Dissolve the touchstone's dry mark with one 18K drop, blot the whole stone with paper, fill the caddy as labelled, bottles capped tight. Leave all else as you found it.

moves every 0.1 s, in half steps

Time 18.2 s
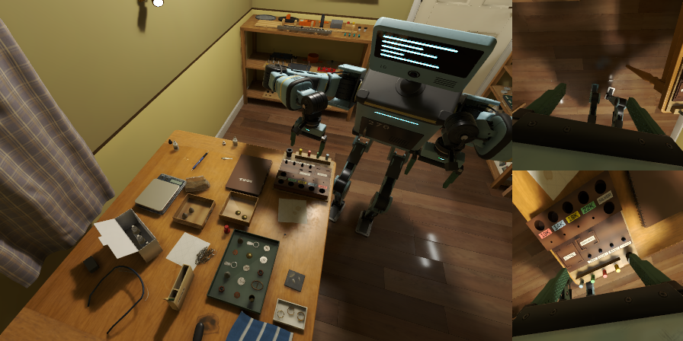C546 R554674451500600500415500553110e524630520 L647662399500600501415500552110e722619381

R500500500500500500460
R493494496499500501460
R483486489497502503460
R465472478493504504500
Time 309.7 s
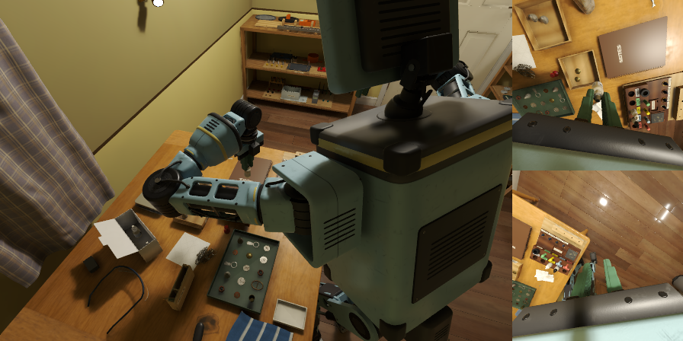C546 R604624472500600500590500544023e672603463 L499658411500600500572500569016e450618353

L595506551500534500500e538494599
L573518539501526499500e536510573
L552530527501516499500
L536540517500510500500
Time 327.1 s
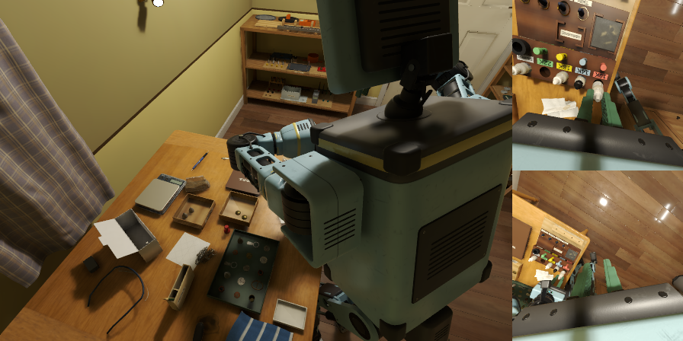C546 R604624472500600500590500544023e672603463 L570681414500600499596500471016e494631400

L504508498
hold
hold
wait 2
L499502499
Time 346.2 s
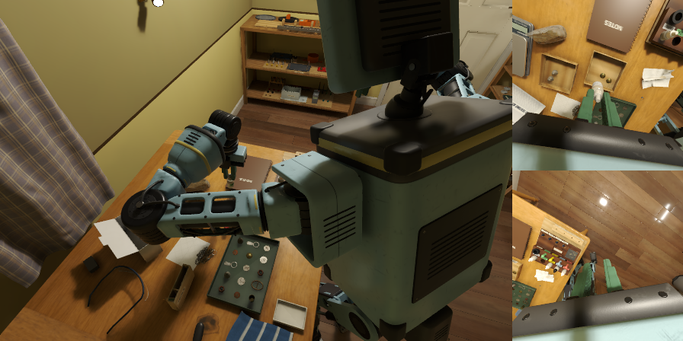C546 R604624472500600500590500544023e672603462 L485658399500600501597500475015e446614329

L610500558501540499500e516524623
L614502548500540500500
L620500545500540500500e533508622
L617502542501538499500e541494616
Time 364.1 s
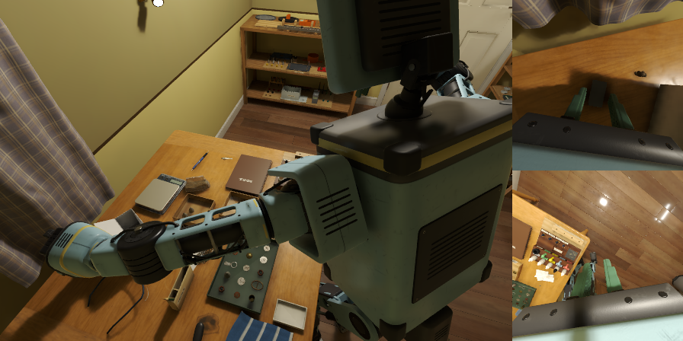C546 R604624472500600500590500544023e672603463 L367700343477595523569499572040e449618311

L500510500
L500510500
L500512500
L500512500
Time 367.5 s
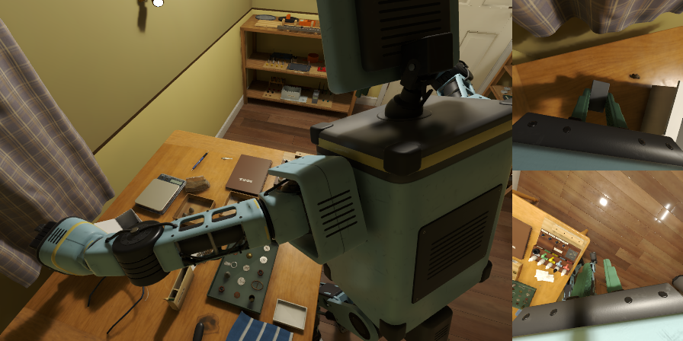C546 R604624472500600500590500544023e672603463 L366689343477595523569500572027e449613308

L503406500
L509410503500504500500
L532430516500514500500
L557450532500524500500
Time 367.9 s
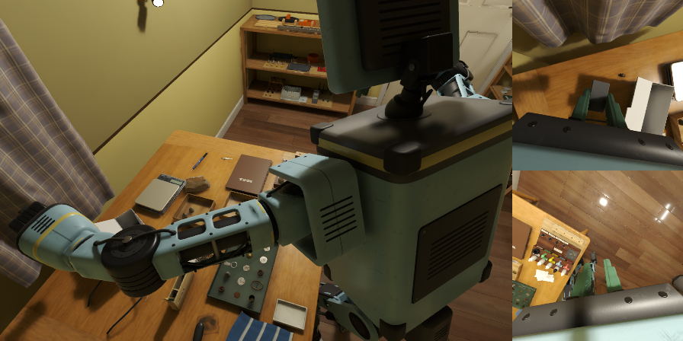C546 R604624472500600500590500544023e672603463 L369670344478595524572500569027e451605300

L585474547500534500500
L605492558500544497500
L615502562500548497500e519482463
L616504563501548499500
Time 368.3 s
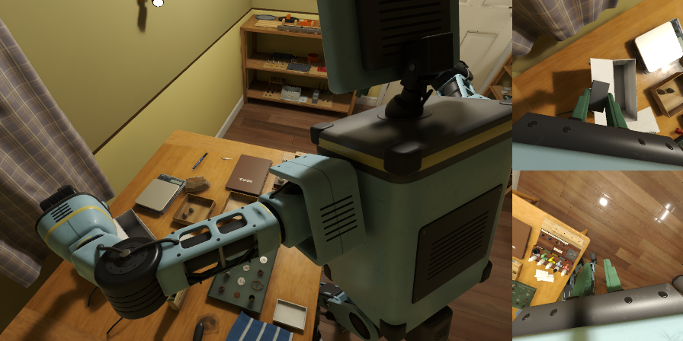C546 R604624472500600500590500544023e672603463 L387667354484595528587500549027e455598290

L618502565501548499500
L618502562500548497500
L616502563499548499500
L616502563499548499500
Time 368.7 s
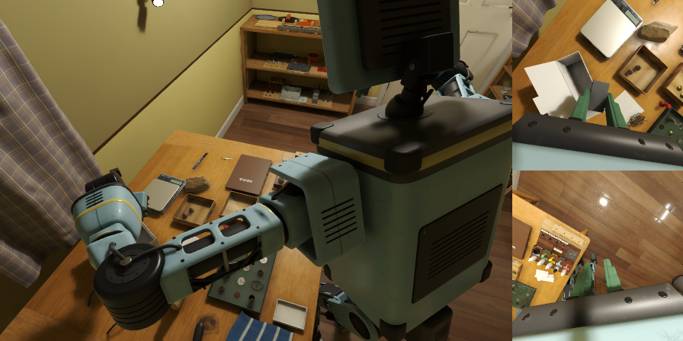C546 R604624472500600500590500544023e672603462 L415667369496595532599500511027e457596287

L616502563501550499500
L618502562501550499500
L616502561501548499500
L615500559499546499500
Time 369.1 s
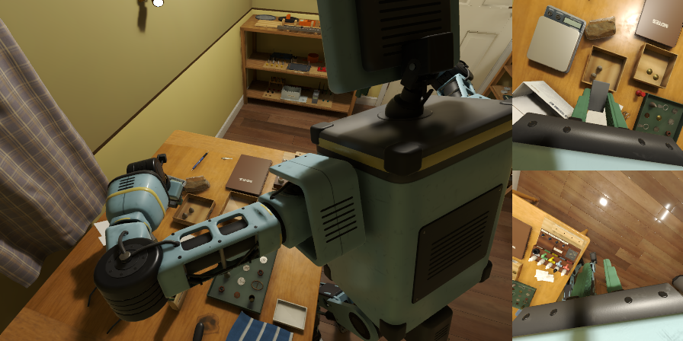C546 R604624472500600500590500544023e672603462 L441667382508595531597500475027e455598291

L615500559499546499500
L615502559500548500500
L615502559500548500500
L613500558499546499500
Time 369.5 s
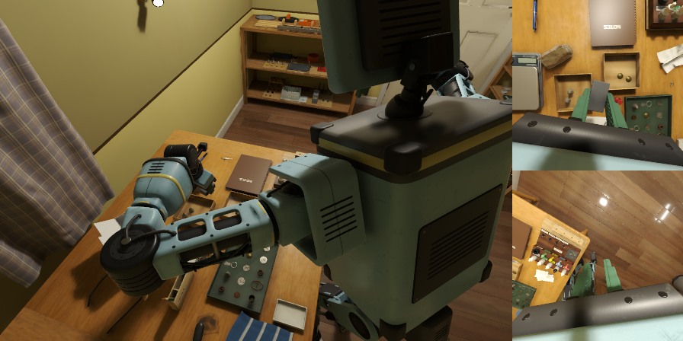C546 R604624472500600500590500544023e672603462 L466667394518595526582500442027e450606303

L613500561500546497500e478540593
L612500559501548499500
L615498559500548500500
L615500556500546500500
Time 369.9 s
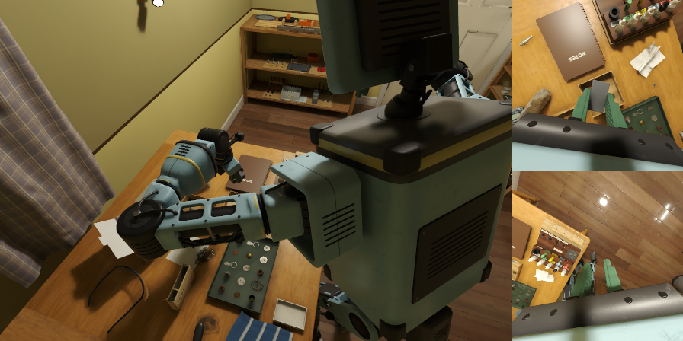C546 R604624472500600501590500544023e672603463 L487667405526595519560500420027e446615325

L613500558500546500500
L612500556500546500500
L612500556501546499500e535524629
L612500556501548499500e546516629
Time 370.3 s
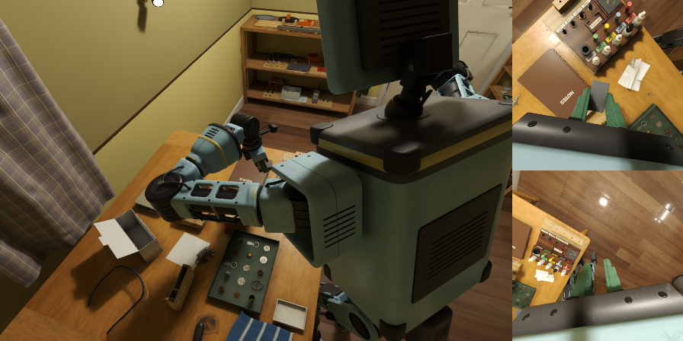C546 R604624472500600500590500544023e672603463 L515667419531595508524500403027e451623353

L612500556500548500500e560514629
L609500556500546500500e570510621
L596508550500538500500
L580516540501532499500
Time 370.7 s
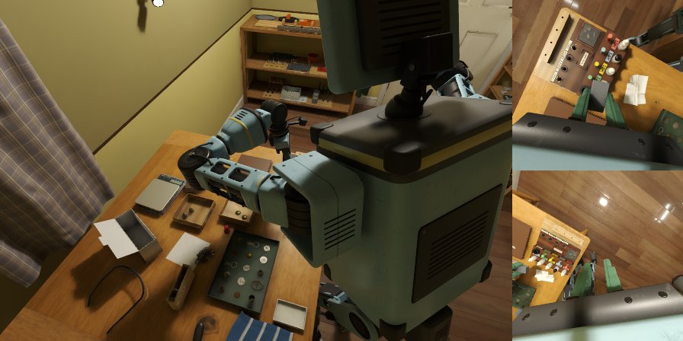C546 R604624472500600500590500544023e672603463 L536667429532595497494499400027e465625379

L557528530501522499500
L537540519500512500500
L526546513500506500500
L523546514501506499500
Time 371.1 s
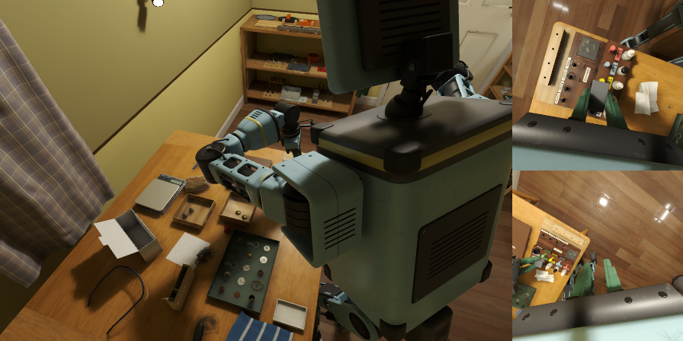C546 R604624472500600500590500544023e672603463 L548675435532595493479499402027e474630386

L524546512501506499500
L524546512501506501500
L524546512501506501500
L523544514500506500500
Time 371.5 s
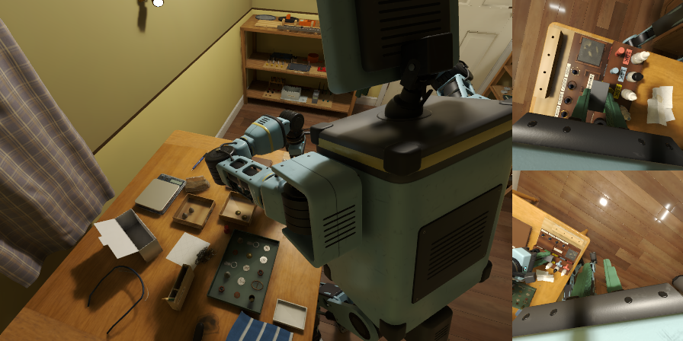C546 R604624472500600500590500544023e672603463 L554685438531595492474500403027e480634389

L523544511500506500500
L520540511500506500500e524510512
L516532509
L510518507500502500500
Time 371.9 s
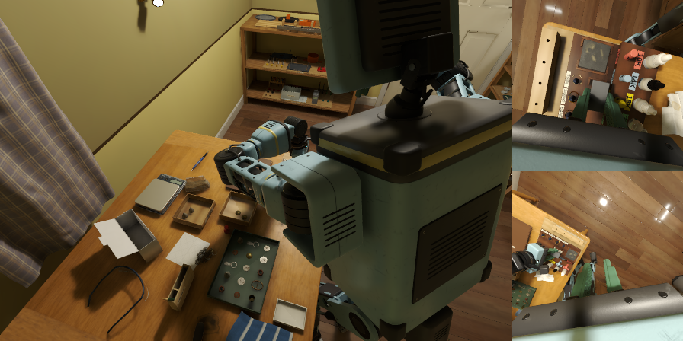C546 R604624472500600501590500544023e672603463 L558694440531595490470500404027e485637391

L504510501
hold
hold
hold
L500502500
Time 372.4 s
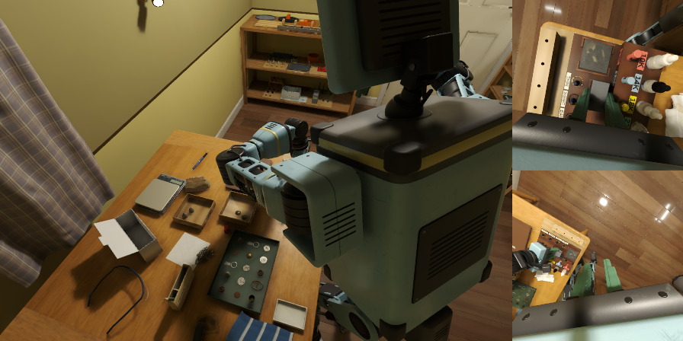C546 R604624472500600500590500544023e672603463 L559695441531595490470500405027e486638392

L499504501
L496508502
L494508503
L496508502
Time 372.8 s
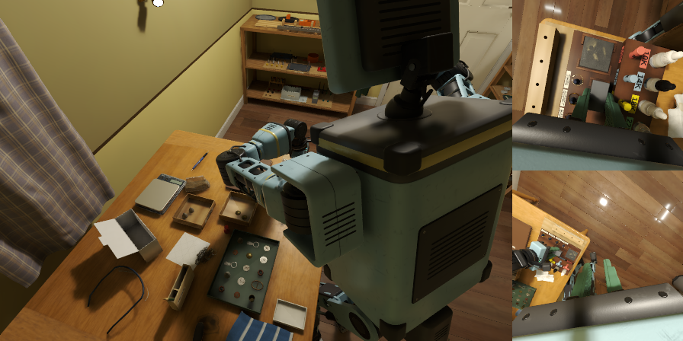C546 R604624472500600500590500544023e672603463 L558697441531595490470500405027e486639391

L499506501
L500506500
L500508500
L500510500
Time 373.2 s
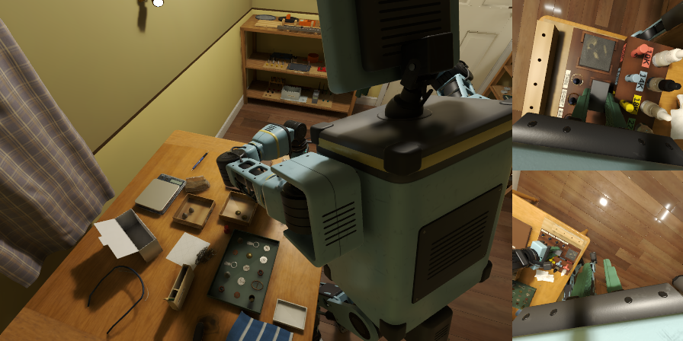C546 R604624472500600500590500544023e672603463 L558698441531595490470500405027e486639391

L500510500
L500508500
hold
hold
hold
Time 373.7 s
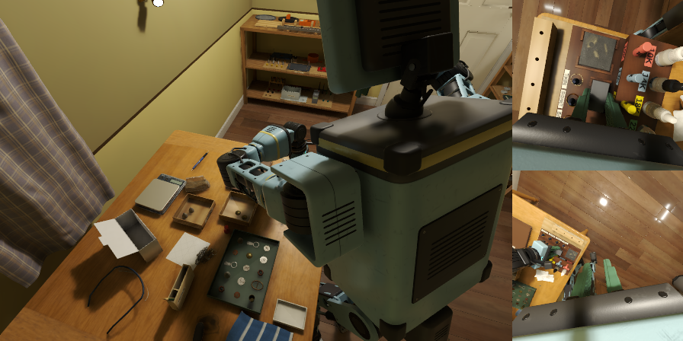C546 R604624472500600500590500544023e672603463 L558700441531595490470500405027e487640391

L500500500500498500510
L500500500500498500504
L500500500500500500500
hold
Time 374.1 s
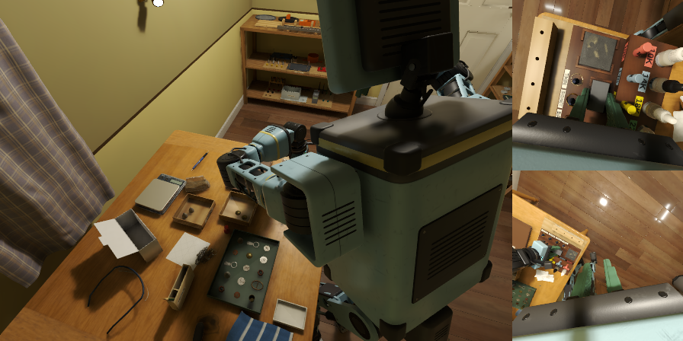C546 R604624472500600500590500544023e672603463 L558700441531595490471500404031e487640391

L500498500
L500492500
L500480500
L500466500
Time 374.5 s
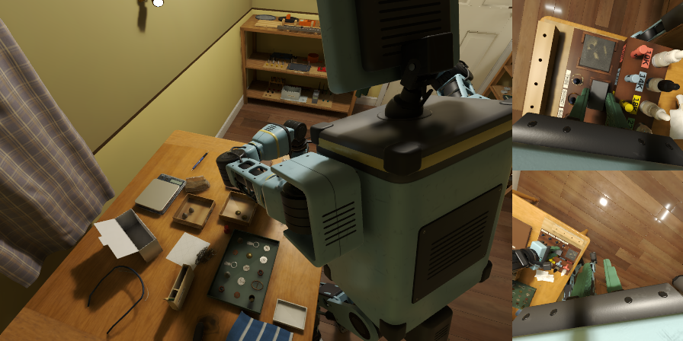C546 R604624472500600500590500544023e672603463 L558698441531595490471500404031e486639391

L500452500500498500500
L497444500500496500500
L490440496500486503500
L479438494502470504500
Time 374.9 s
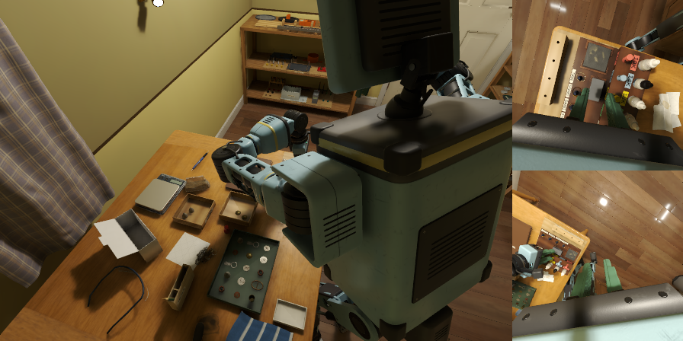C546 R604624472500600500590500544023e672603463 L556684441530595493478500402031e483635392

L460446490500454506500e454470479
L437460482499438510500
L423474474497428511500
L413482470499424510500
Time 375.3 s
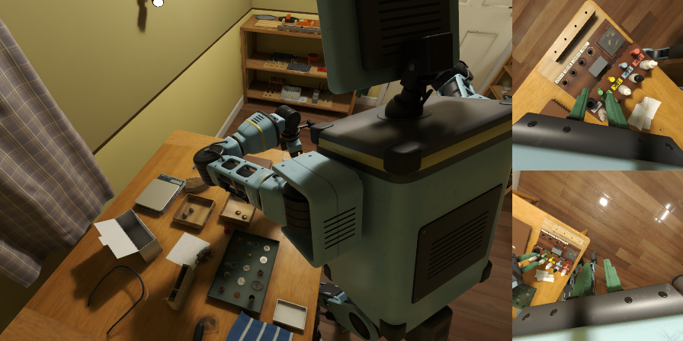C546 R604624472500600500590500544023e672603463 L542676436524597505525499403031e472629384

L407486467497422509500
L404486467495420509500
L407486467492422509500
L409488466490422507500
